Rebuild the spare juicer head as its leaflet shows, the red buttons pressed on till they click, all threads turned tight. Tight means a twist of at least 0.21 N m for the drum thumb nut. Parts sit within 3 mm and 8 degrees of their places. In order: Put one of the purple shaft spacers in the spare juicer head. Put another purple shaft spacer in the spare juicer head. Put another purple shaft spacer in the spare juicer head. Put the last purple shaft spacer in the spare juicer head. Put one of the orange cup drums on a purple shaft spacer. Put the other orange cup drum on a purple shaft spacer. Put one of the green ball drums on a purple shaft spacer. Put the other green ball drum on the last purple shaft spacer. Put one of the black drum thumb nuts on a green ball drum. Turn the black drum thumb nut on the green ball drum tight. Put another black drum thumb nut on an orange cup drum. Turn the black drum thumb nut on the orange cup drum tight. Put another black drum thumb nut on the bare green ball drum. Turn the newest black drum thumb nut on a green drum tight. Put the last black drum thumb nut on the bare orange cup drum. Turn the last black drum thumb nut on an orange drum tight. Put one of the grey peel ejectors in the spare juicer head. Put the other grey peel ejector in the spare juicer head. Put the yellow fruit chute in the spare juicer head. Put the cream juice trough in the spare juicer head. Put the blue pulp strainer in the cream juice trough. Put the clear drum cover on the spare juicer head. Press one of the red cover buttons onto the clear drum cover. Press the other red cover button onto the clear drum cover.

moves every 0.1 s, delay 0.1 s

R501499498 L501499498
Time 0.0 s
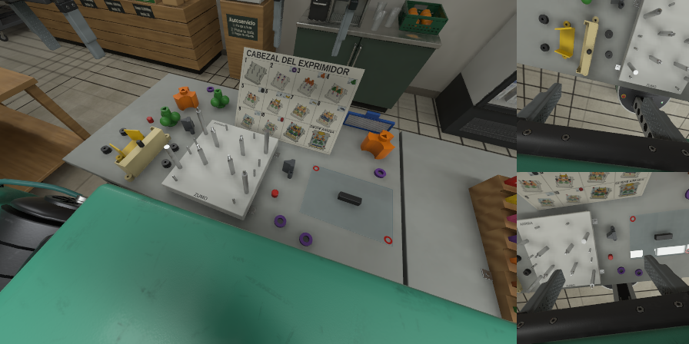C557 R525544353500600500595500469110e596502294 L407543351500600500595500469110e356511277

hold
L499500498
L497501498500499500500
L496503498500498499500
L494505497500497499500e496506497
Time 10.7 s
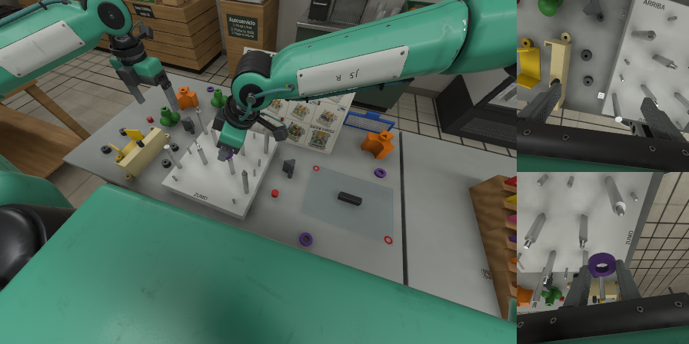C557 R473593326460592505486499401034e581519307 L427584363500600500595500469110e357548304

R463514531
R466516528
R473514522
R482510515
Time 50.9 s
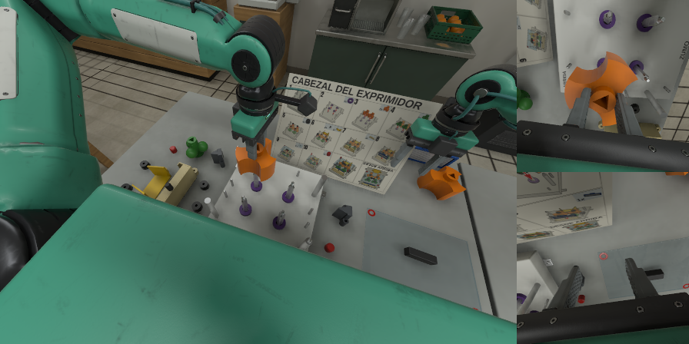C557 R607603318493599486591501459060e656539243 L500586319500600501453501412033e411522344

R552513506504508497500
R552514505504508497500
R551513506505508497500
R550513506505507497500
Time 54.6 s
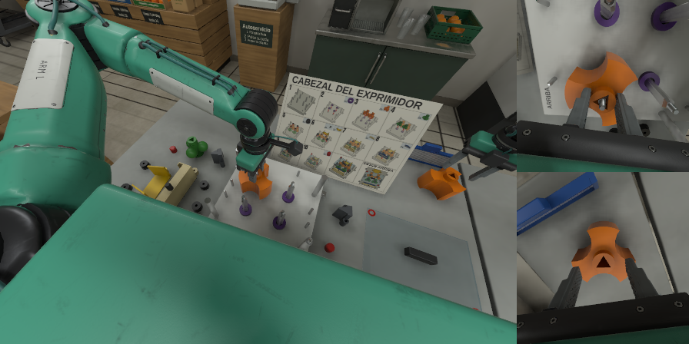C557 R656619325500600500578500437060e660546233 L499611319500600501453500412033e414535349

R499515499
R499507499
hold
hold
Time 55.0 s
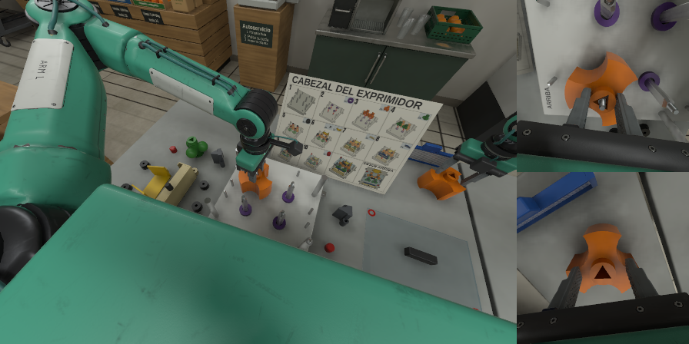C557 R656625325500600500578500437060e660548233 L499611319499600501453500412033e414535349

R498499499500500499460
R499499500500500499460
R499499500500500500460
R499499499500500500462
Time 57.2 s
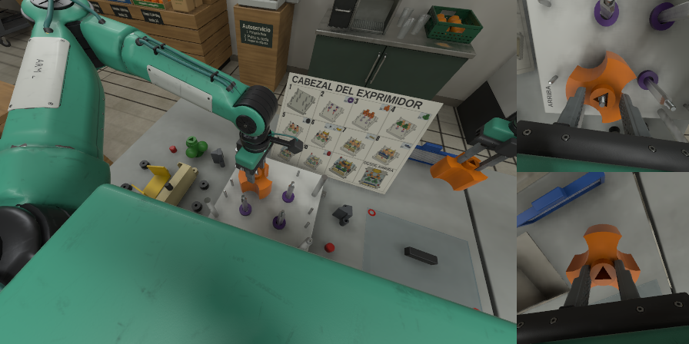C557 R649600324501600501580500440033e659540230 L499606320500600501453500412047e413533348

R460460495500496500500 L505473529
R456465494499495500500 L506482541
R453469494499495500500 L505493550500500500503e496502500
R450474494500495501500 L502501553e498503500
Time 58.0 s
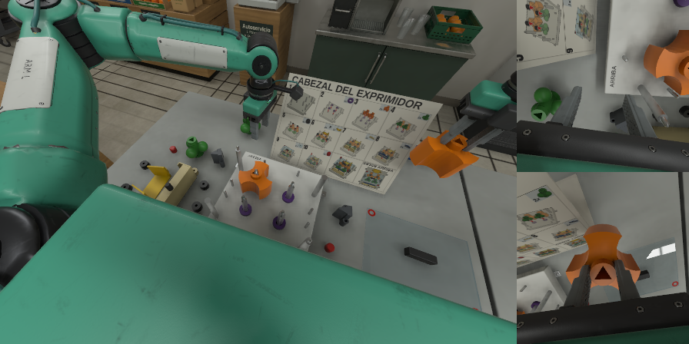C557 R608577318501600501587500451033e656529238 L502602359499600500453500412064e410535347

R444488493499494501500e489486526 L491515550
R444490493500494500500e486484529 L489516550
R444492492500495500500 L487518548
R444494492500495501500 L485518546501500499500
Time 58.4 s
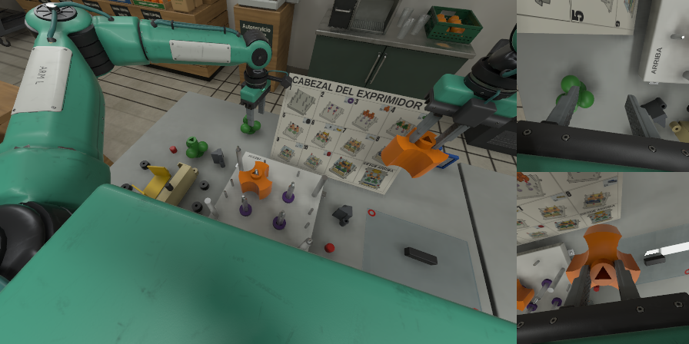C557 R585573315501600501591499459033e650522249 L497609381499600500453499412064e411540349

R444496492500494501500 L485518541
R444498493500494500500e476484536 L488516530
R444500493500494501500e473484536 L492514519
R444502492500495501500e470487538 L495508509
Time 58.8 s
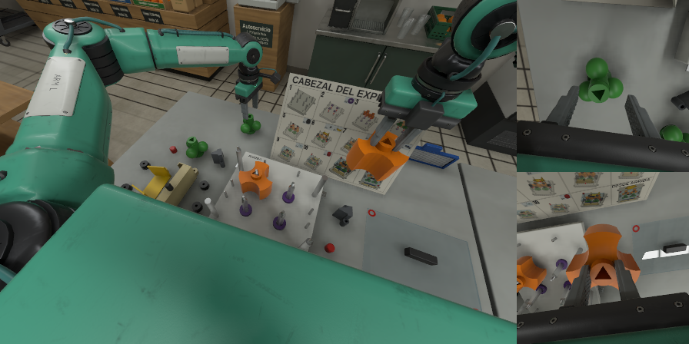C557 R561573312501600501594500467033e641516263 L492616395500600499453500412064e412545349

R445504492500495501500e468490538
R445508492500494500500e464492539
R446512492500494500500e462494538
R450517493500495501500e462499536
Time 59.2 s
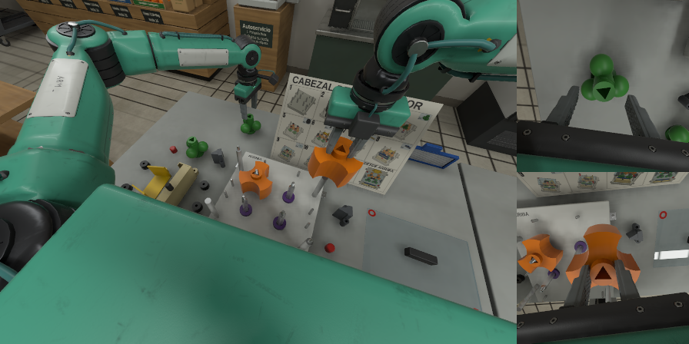C557 R538576309501600500597499475033e625511279 L492617396500600500453500412064e412545349

R456521494500496501500e466503532
R470522495500497501500
R485520497
R495512498
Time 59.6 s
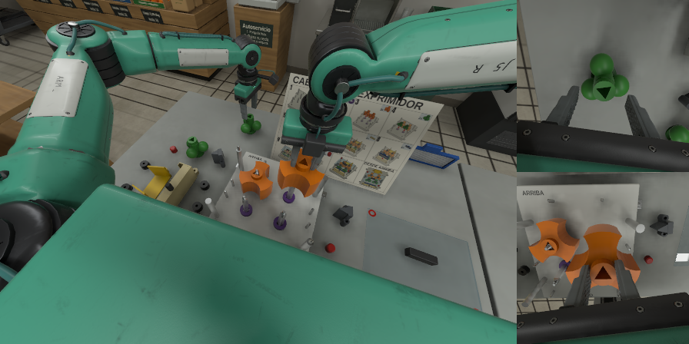C557 R525586307500600500598500479033e615513290 L492617396500600500453500412064e413545349

hold
hold
hold
hold
hold
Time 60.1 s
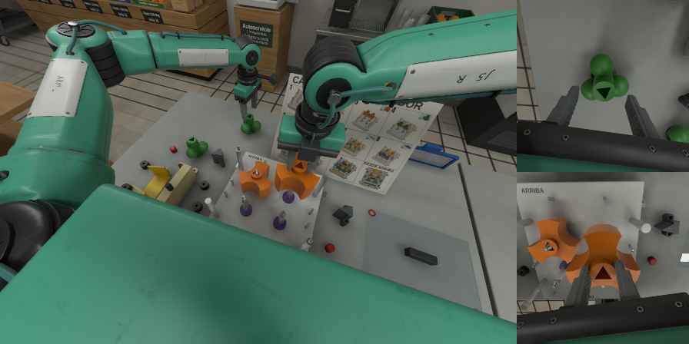C557 R524587307500600500598500479033e614513290 L492617396500600500453500412064e413545349

L502499499
R502499498 L502498498
hold
hold
R500499499
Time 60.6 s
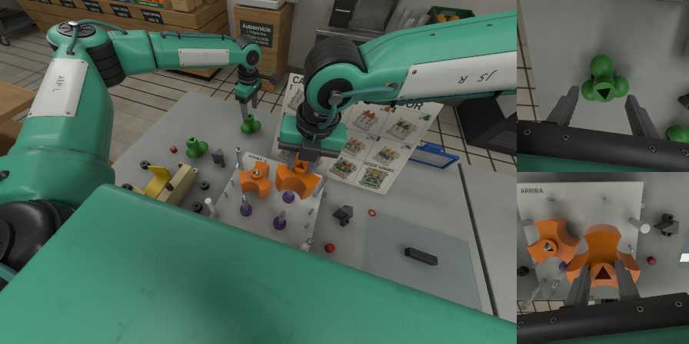C557 R525587307500600500598500479033e614513290 L492617396500600500453500412064e413545349

hold
R500501500
R500504502 L501499499
R500509502500500499500
R500513501
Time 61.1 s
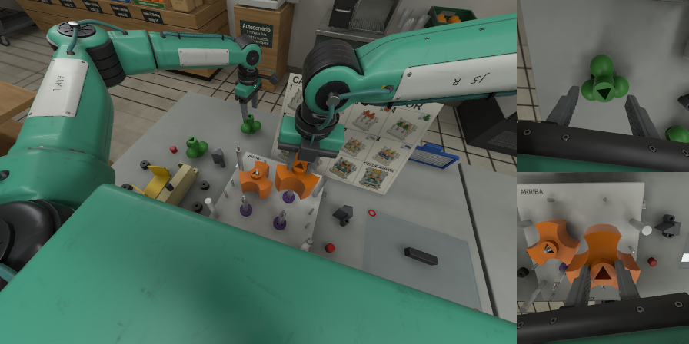C557 R524589308501600500598499479033e614515291 L492617396500600500453500412064e413545349

R500519499
R500527498e498514508
R501533499e497516509
R501535499e498518509
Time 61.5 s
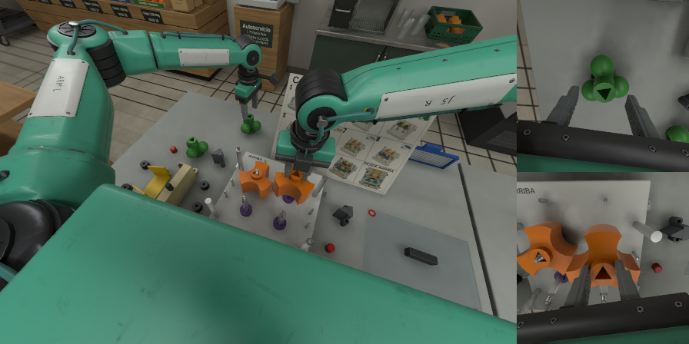C557 R524601308501600500598499479033e612520295 L492617396500600500453500412064e413545349

R500530499
R500521499
R501512499
R501504499
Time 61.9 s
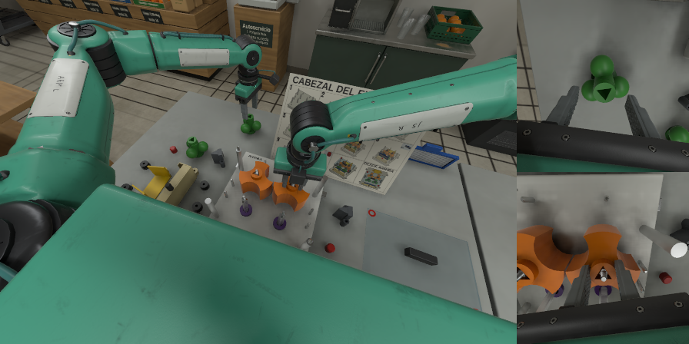C557 R524611308501600500598499479033e611526297 L492617396500600500453500412064e413545349

hold
hold
L499504499
L499510498
L499515498e503504501
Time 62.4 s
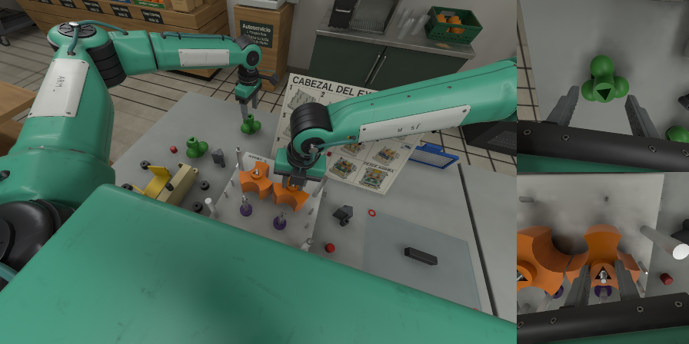C557 R524611308501600500598499479033e611526298 L492618396500600500453500412064e413546350

L499517498e505505502
L500514499e504508502
L500509498
L501504498
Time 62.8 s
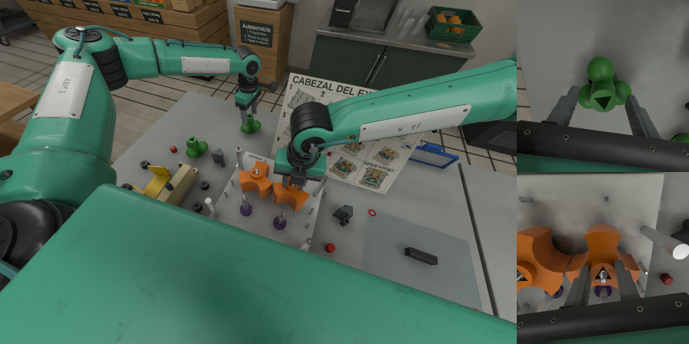C557 R524612308501600500598499479033e611526298 L492625396500600500453500412064e413549350

hold
hold
L500498499501500500460
L500499499501500500460
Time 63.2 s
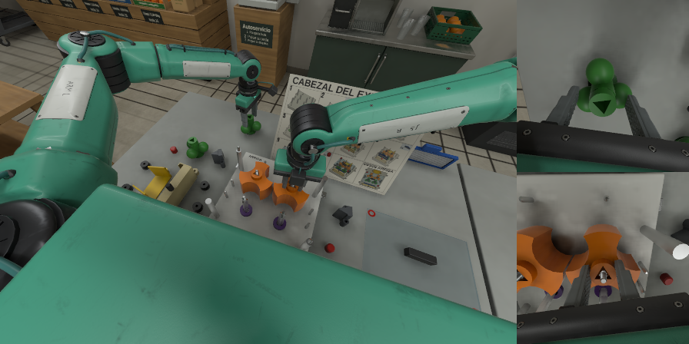C557 R524612308501600500598499479033e611526298 L492626395500600500453500412064e413549350

L500499499500500500460
L500499499500500501463
hold
L501499499500500500500
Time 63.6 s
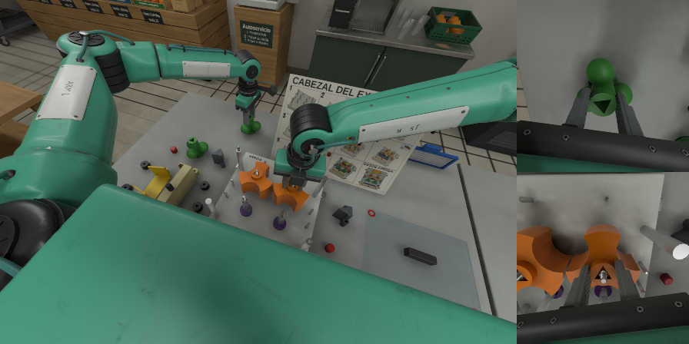C557 R524612308501600500598499479033e611526298 L492626396499600501453501412035e413549350

hold
hold
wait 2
R501501499500500500514 L501490499
L501479499
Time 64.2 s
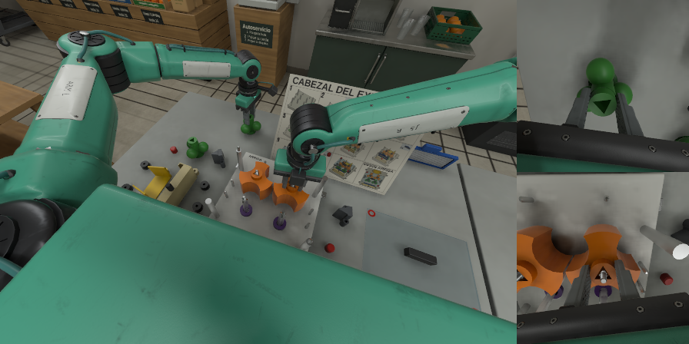C557 R524612308501600500598499479034e612526298 L492626396500600501453500412035e413549350

L502466497500501500500
R499499499 L502457494500502500500e499482498
R500491498 L505451489500503500500e500476497
R503480498 L509450484500504500500
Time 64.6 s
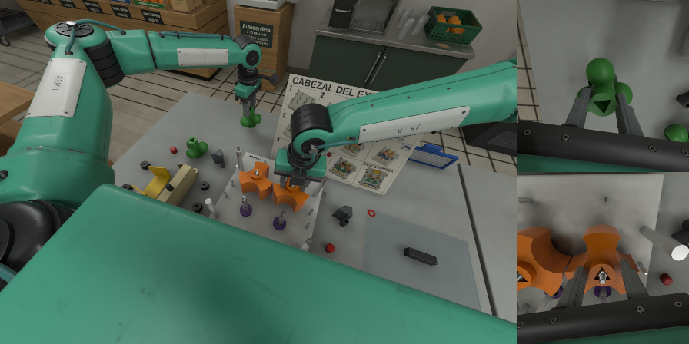C557 R524611308501600500598499479047e612526297 L493611394500600501451501413035e412540348

R515470496500502500500 L513453478500506501500
R529467494500505500500 L516459472500508501500
R541471493500507500500e538486465 L520464467500509500500
R547476492500507500500e542491459 L522469463499510500500
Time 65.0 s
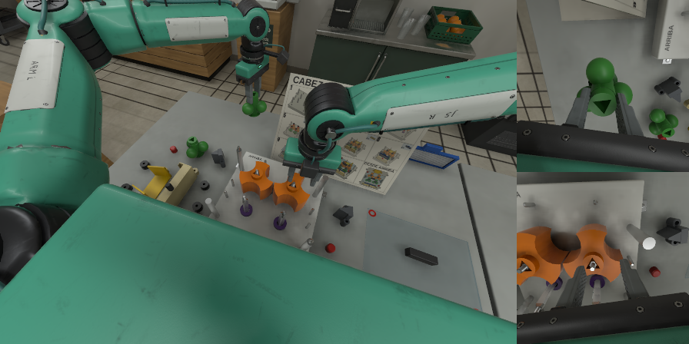C557 R533599307501600500597500474047e623519286 L498591384500600501442501418035e413532347

R551481491500508500500e543498456 L522475460499512500500e513485499
R552485491500508500500e541502453 L523480458500513500500
R553487491500508500500e537505451 L525484456500513500500
R552488491500508499500e534509451 L525489455499513500500
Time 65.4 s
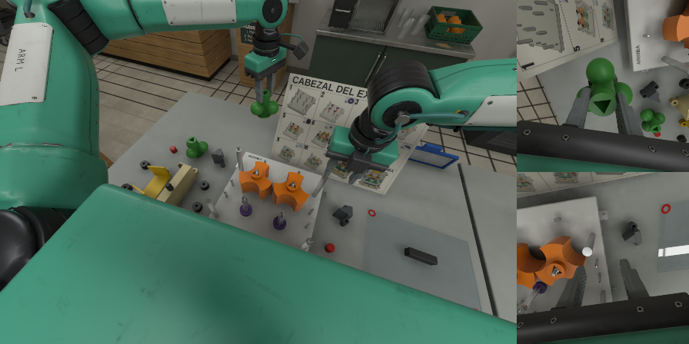C557 R555591304500600500593500463047e641519265 L508582367500600501429501430035e418526347

R553490492499508499500e531511450 L524493455500513500500
R553491492499509500500e527513449 L525496454500513500500
R553492491500509500500e523515449 L525499454499513500500
R553492491500508499500e519516452 L525501455499513500500
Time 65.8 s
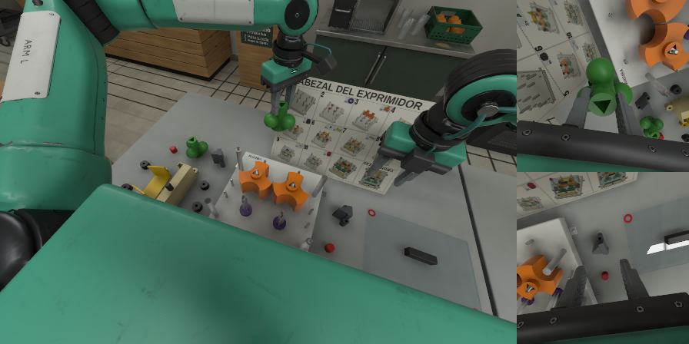C557 R578587301499600500587501451047e654525242 L519579347499600501416500445035e428523349

R554493492500508499500e515518454 L523503456500513500500
R553494492500509499500e512517455 L521504460500512500500
R553494492500509499500e508516459 L516505468500509499500
R553494492500508499500 L511503478499506499500
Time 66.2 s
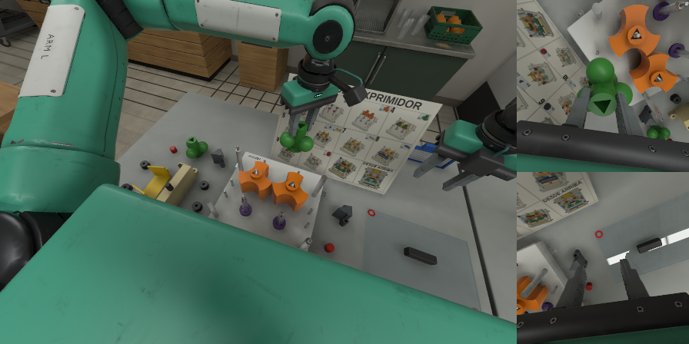C557 R601584298499600500580501441047e659532221 L529581330499600501408500462035e440521350

R552495492500508499500 L504501489499504500500
R552495493499509499500
R550495493499508499500
R547496493500508499500
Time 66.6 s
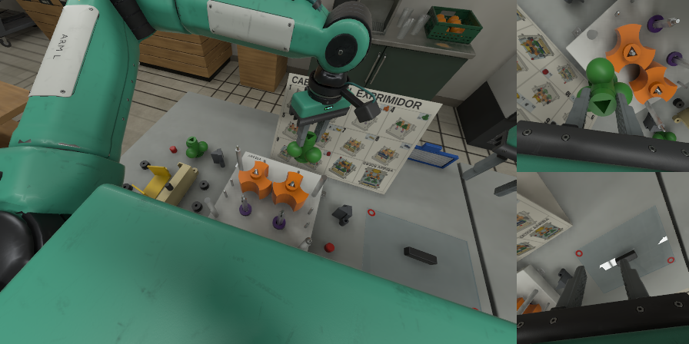C557 R624582294499600500572501431047e660540208 L532582326499600501406499466035e442522350

R538497494500506499500
R527498496500504499500 L499499499
R513498498
R503498499500501499500
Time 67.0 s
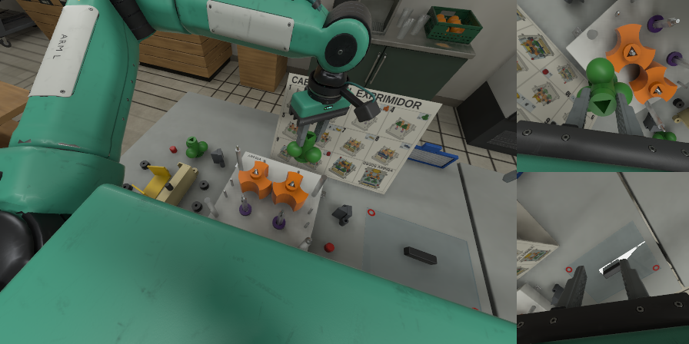C557 R639582292499600500567501426047e660543203 L532582326499600501406499466035e442522350

hold
R498499500
hold
hold
